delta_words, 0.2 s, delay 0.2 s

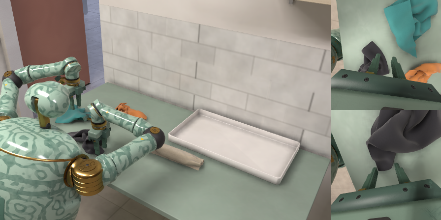R -274 944 1261, 0 100 -1, 40 1 91, 48. L -426 834 1467, 0 100 0, 56 0 83, 32. Base. Camera 972, 1 50 87, 100 -2 0

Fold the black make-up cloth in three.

R down 11 tipaway 0 L right 0 B500500500
